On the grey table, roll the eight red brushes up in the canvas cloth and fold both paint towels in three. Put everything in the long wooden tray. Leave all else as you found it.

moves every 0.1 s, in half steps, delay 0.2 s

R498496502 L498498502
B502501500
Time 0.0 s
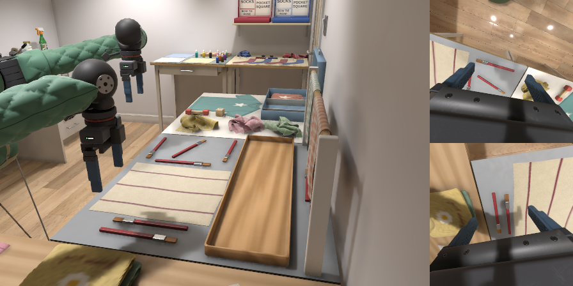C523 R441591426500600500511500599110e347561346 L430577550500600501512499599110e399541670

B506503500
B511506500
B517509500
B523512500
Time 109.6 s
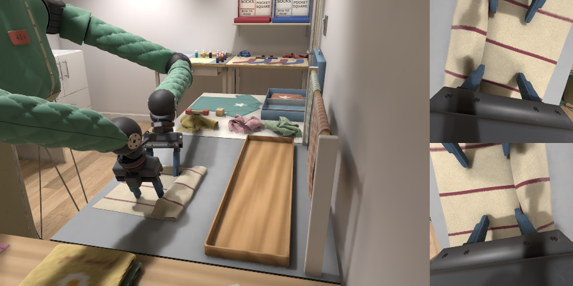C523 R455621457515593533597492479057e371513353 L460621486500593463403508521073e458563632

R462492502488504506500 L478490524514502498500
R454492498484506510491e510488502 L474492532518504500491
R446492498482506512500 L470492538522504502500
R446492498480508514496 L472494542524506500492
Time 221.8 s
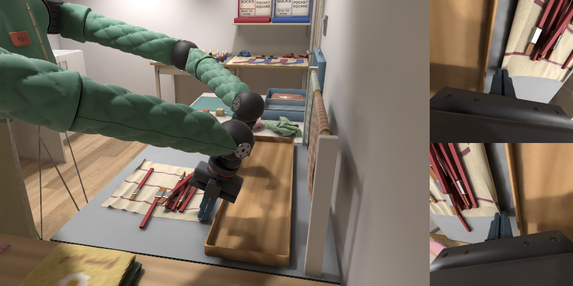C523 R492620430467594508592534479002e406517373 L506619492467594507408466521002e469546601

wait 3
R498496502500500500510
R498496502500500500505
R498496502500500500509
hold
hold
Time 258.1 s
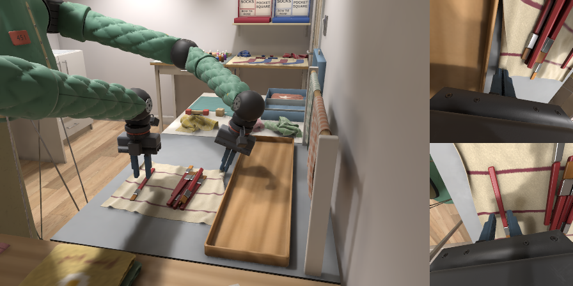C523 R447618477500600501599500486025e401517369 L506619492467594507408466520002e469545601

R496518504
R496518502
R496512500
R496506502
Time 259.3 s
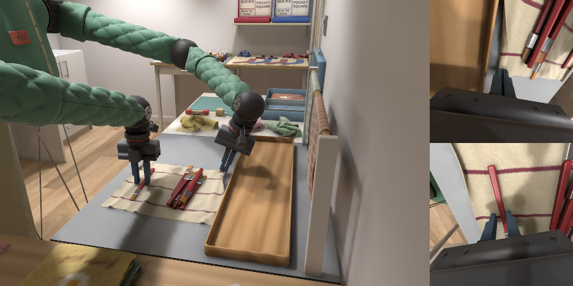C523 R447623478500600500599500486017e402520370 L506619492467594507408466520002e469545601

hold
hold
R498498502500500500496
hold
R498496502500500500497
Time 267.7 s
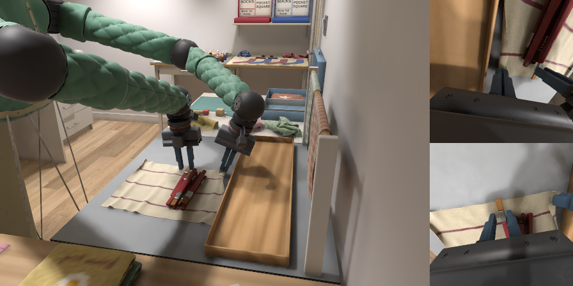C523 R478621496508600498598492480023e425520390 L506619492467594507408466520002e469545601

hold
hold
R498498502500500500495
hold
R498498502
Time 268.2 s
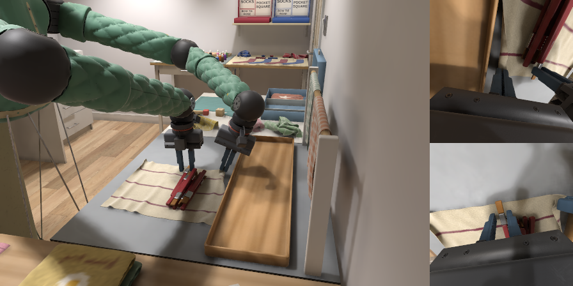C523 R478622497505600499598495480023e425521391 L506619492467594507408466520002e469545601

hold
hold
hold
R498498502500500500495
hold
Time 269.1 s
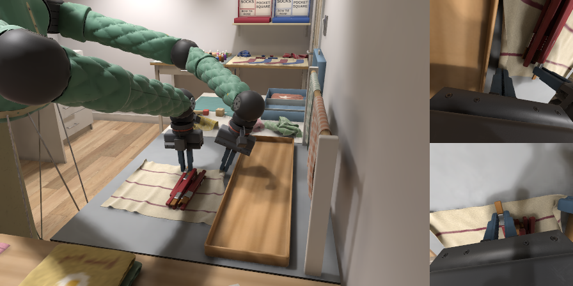C523 R478622497505600499598495480013e425521391 L506619492467594507408466520002e469545601

hold
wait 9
R494494502
R490490504
R488486504
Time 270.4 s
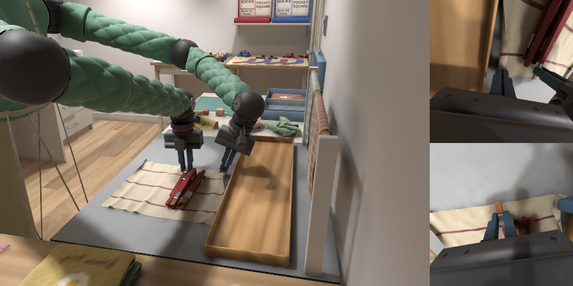C523 R478622497505600499598495480012e425521391 L506619492467594507408466520002e469545601

R488484504
R490480502
R494478498
R498476494e502488502
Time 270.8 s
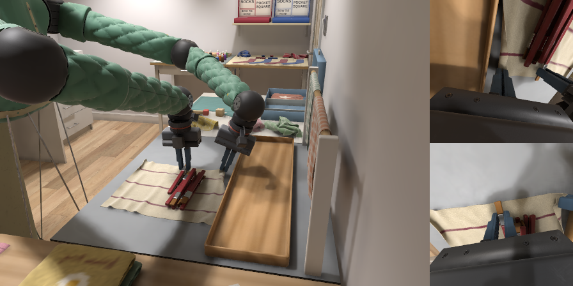C523 R476620497505600499598495480012e425520390 L506619492467594507408466520002e469545601

R498476492
R498478492
R496484488
R502486482498502500500
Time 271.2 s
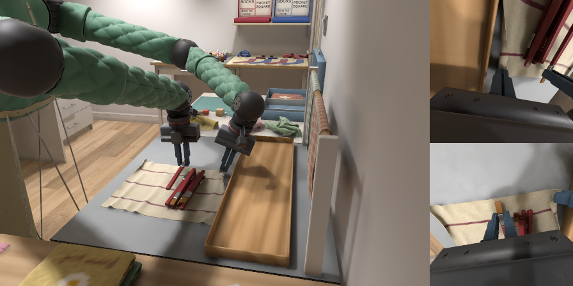C523 R476616495505600499598495480012e423516388 L506619492467594507408466520002e469545601

R510490476
R518494470500504500500
R522494466500504500500
R526494464500506500500
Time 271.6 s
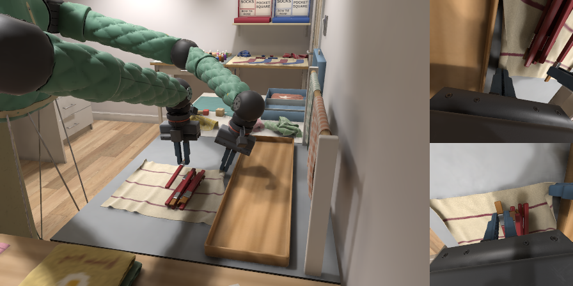C523 R478614490505600499598495479012e421515385 L506619492467594507408466520002e469545601

R526496468
R522498476500504498500
R522500482500504498500
R518502488
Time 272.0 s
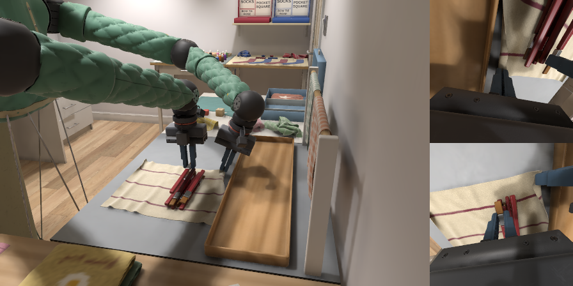C523 R483614483505600499597495476012e418515383 L506619492467594507408466520002e469545601

R512504492
R506502496
hold
hold
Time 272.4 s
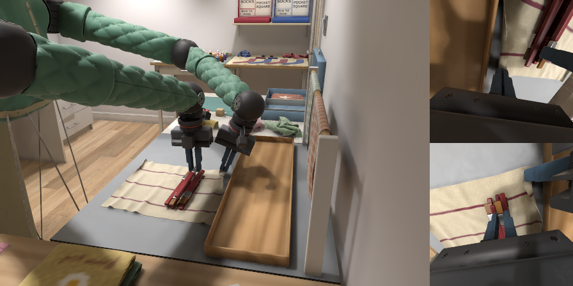C523 R486615481505600499597495475012e418516382 L506619492467594507408466520002e469545601

hold
R498498504
R500500504
R500502506
R500504506
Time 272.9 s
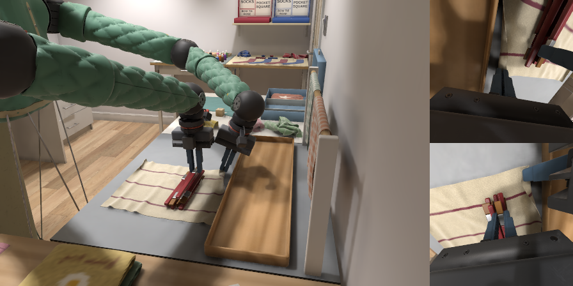C523 R486615481505600499597495474012e418516383 L506619492467594507408466520002e469545601

hold
R498498502500502500510
hold
R498498502500500500507
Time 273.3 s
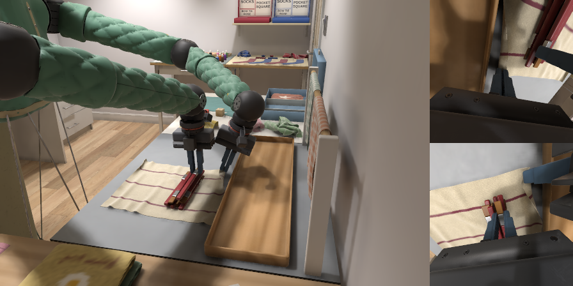C523 R487616481505600499596495474012e418516383 L506619492467594507408466520002e469545601

hold
hold
R498492502e510496510
R498486500e508494508
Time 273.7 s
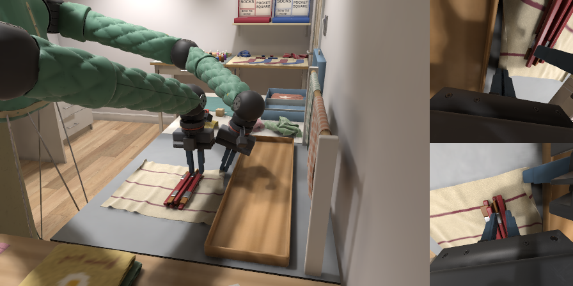C523 R487616481505600499596495474019e418516383 L506619492467594507408466520002e469545601

R496480496
R494482492500500500509
R494486486
R490494480500500502526
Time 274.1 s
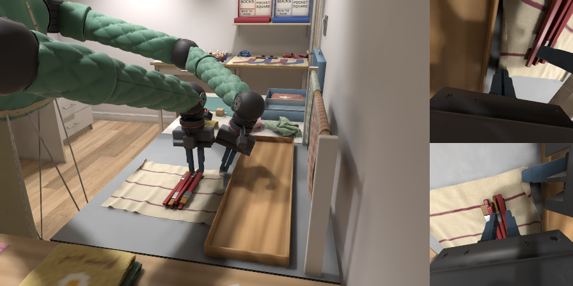C523 R486614481505600499596495474019e418514382 L506619492467594507408466520002e469545601

R486498468500500504500
R482498462500500504518
R480498458500500504500
R478498462500500504508
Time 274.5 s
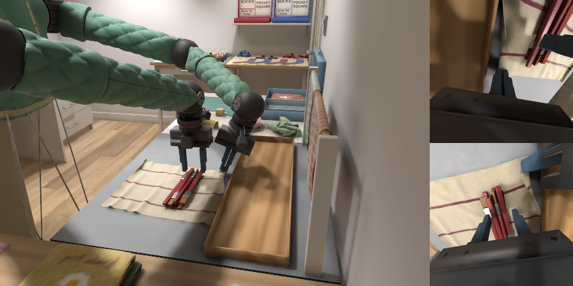C523 R484613475503600499597497474055e413514378 L506619492467594507408466520002e469545601

R482498470500500504500
R488498480
R494498492500500502500
hold
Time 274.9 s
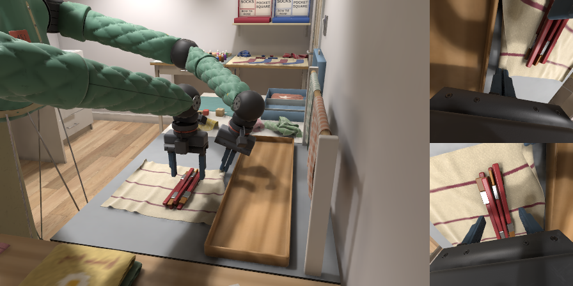C523 R481613468501600500597499474072e408514374 L506619492467594507408466520002e469545601

hold
R492506504
R486516504
R488522504
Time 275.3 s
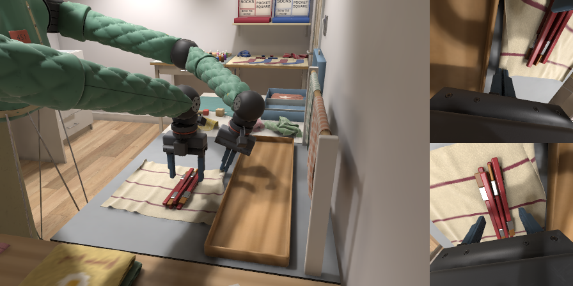C523 R480614467500600500597500474072e407514373 L506619492467594507408466520002e469545601

R494522502
R498522502e512514510
R498522502e512514510
R498516502e510510508
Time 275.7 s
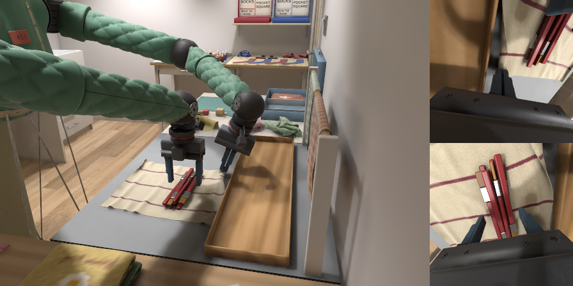C523 R479619467500600500597500474072e408516374 L506619492467594507408466520002e469545601

R498510502
R498502502
hold
R498498502500500500497
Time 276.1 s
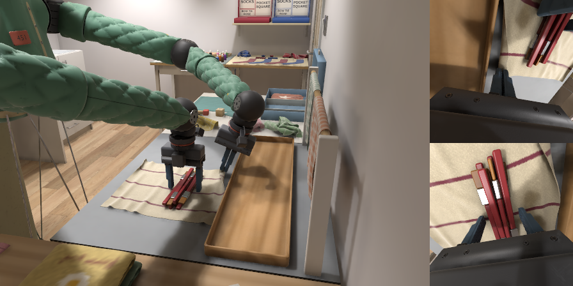C523 R479622467500600500597500474072e408517374 L506619492467594507408466520002e469545601

hold
hold
R498496502500500500497
hold
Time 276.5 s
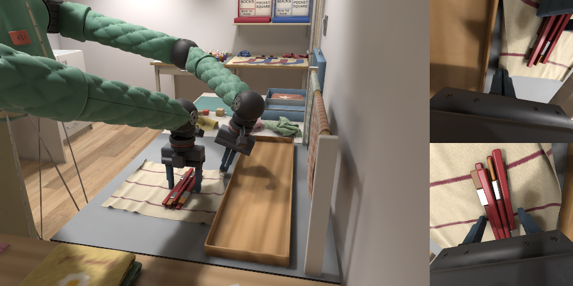C523 R479622467500600500597500474069e408517374 L506619492467594507408466520002e469545601

R496496502500500500497
hold
R498496502500500500497
R498496502
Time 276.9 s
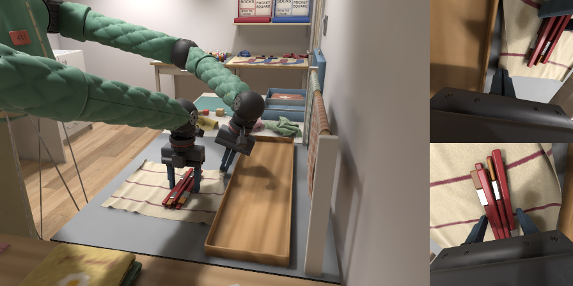C523 R478622467500600500597500474063e408517374 L506619492467594507408466520002e469545601

R496496502500500500497
hold
R498498502
R498498502500500498497
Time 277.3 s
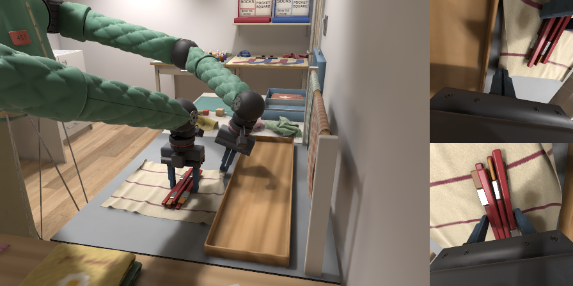C523 R478622467500600500597500474057e408517374 L506619492467594507408466520002e469545601

hold
R498496502500500500497
R498496502
hold
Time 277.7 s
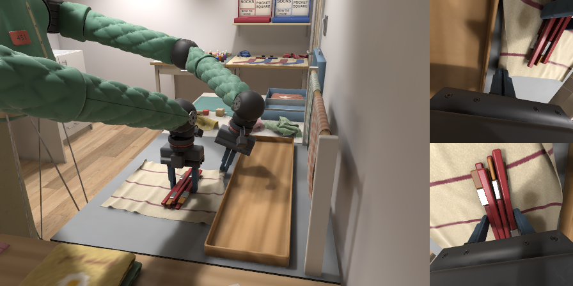C523 R478622467501600501597500474051e408517374 L506619492467594507408466520002e469545601

R498496502498500500497
hold
hold
R496498502
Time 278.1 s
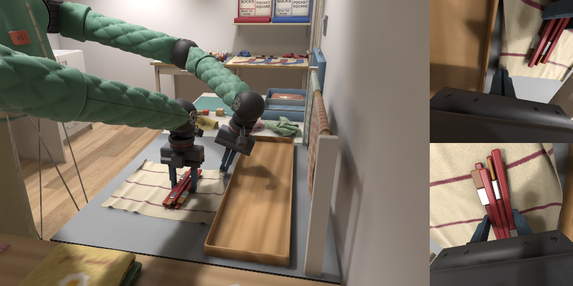C523 R478622467500600500597500474048e408517374 L506619492467594507408466520002e469545601

hold
hold
R494496504
R492496504
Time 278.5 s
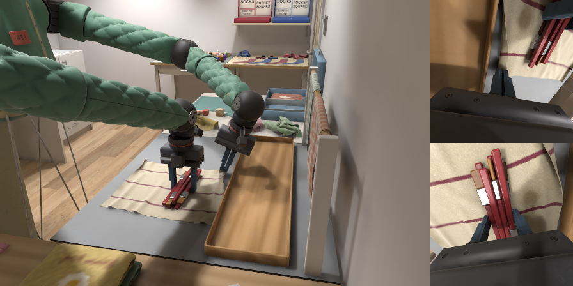C523 R478622467500600500597500474048e408517374 L506619492467594507408466520002e469545601

R490496504
R488498504
R488498504
R490496504
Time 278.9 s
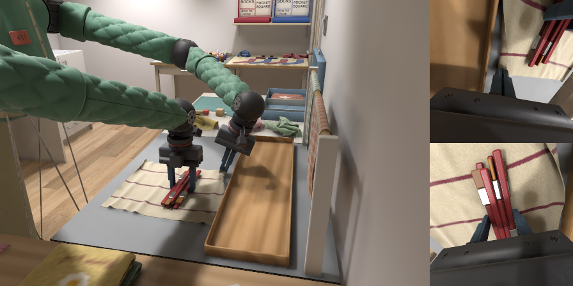C523 R477622468500600500597500474048e408518374 L506619492467594507408466520002e469545601

R494496502
R496496502
R498498502500500500506
hold
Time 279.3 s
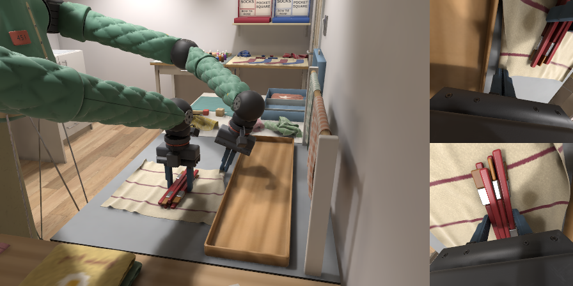C523 R475622468500600500597500474048e407518373 L506619492467594507408466520002e469545601

hold
R498496502
R498496502500500500504
hold
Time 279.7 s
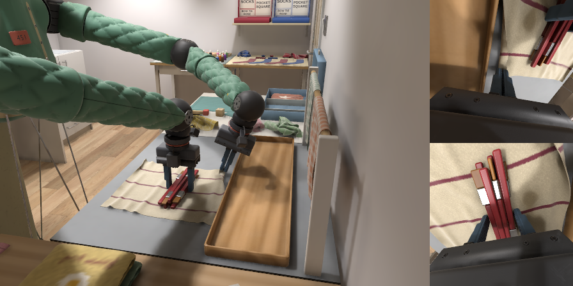C523 R475622468500600500597500474054e407518373 L506619492467594507408466520002e469545601

R498496502
R498488502
R498478502
R498466502
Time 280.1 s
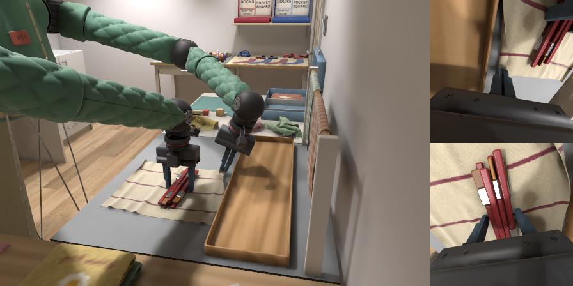C523 R475622468500600500597500474058e407517373 L506619492467594507408466520002e469545601

R498458502
R498460502
R498468500
R504478490e502488500
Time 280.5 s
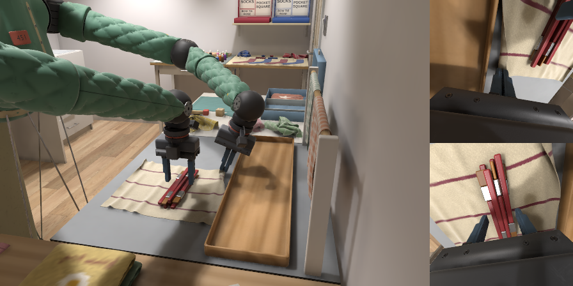C523 R475615468500600500597500474058e406515372 L506619492467594507408466520002e469545601

R512486476500500500497
R524490458500498500500
R534490440500498500497
R538492428500498500500
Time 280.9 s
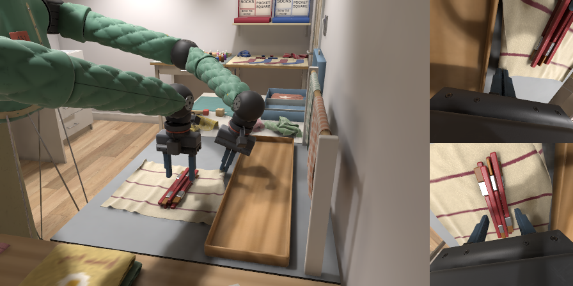C523 R478612463500600500597500474055e404512370 L506619492467594507408466520002e469546601

R540494424500498500497
R538494428
R532494438498498498497e496502498
R526500450e500500500
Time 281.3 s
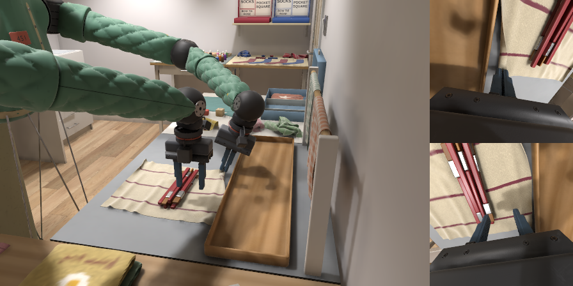C523 R486611448500600501597500476050e398512367 L506619492467594507408466520002e469546601

R524504456500500500497e506504504
R520512460500500500500
R518512464498500500497
R512512472
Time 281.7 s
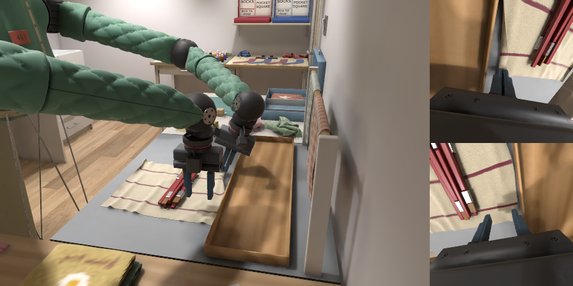C523 R492613438500600501597500476044e397512366 L506620492467594507408466520002e469545601

R506508482500500500497
R502504492
R500500500500500498497
hold
